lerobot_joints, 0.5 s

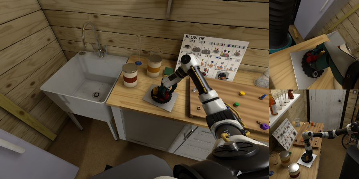R joints 23 44 88 81 -103 -73, 432 -384 987, 0 1 -100, 12 99 1, 26, tips 16 25 125, 23 66 125, 6 66 126, -10 40 66, -22 39 60. Torso joints 447. Base. Head -21 48. Camera 67 -34 1548, 62 -24 -75, -36 -93 0
{"j1.pos": 22.5, "j2.pos": 43.8, "j3.pos": 88.3, "j4.pos": 81.4, "j5.pos": -103.4, "j6.pos": -72.5, "grip.pos": 27, "thumb_x.pos": 16.2, "thumb_y.pos": 25.5, "thumb_z.pos": 124.9, "index_x.pos": 23.4, "index_y.pos": 65.9, "index_z.pos": 125.5, "middle_x.pos": 6.1, "middle_y.pos": 66.4, "middle_z.pos": 125.8, "ring_x.pos": -9.8, "ring_y.pos": 39.9, "ring_z.pos": 66.1, "little_x.pos": -21.6, "little_y.pos": 39.1, "little_z.pos": 59.5, "t1.pos": 447.3, "forward.pos": 0.0, "left.pos": 0.0, "turn_left.pos": 0.0, "pan.pos": -21.0, "tilt.pos": 48.1}

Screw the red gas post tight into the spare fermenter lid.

{"j1.pos": 1.3, "j2.pos": 56.2, "j3.pos": 108.1, "j4.pos": 72.8, "j5.pos": -67.6, "j6.pos": -25.5, "grip.pos": 7, "thumb_x.pos": 16.6, "thumb_y.pos": 45.5, "thumb_z.pos": 119.6, "index_x.pos": 22.2, "index_y.pos": 56.6, "index_z.pos": 122.9, "middle_x.pos": 6.1, "middle_y.pos": 57.1, "middle_z.pos": 121.8, "ring_x.pos": -9.8, "ring_y.pos": 39.9, "ring_z.pos": 63.2, "little_x.pos": -20.6, "little_y.pos": 39.1, "little_z.pos": 56.5, "t1.pos": 447.4, "forward.pos": 0.1, "left.pos": 0.0, "turn_left.pos": 0.0, "pan.pos": -21.0, "tilt.pos": 48.1}
